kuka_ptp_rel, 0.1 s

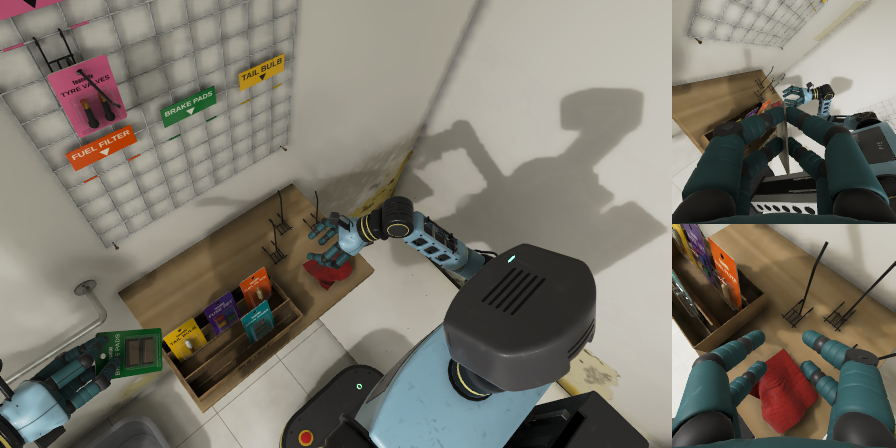R joints 4 29 -17 134 42 -81 84, 431 -92 898, 45 51 -73, 73 -68 -3, 36, tips 19 -26 132, 19 26 131, -19 26 131, -19 -27 131. L joints 10 67 22 90 135 -97 79, 424 363 1129, 22 -92 -34, -57 -40 72, 0, tips 19 6 130, 19 -6 130, -19 -6 130, -19 6 130. Torso joints 666. Base. Camera 148 285 1818, 29 -42 -86, -66 -73 14

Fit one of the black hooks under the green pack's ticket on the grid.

R: PTP_REL {A1 0.32, A2 -2.08, A3 -1.92, A4 0.30, A5 -5.76, A6 -0.68, A7 4.31}
R: GRIP(35.9)
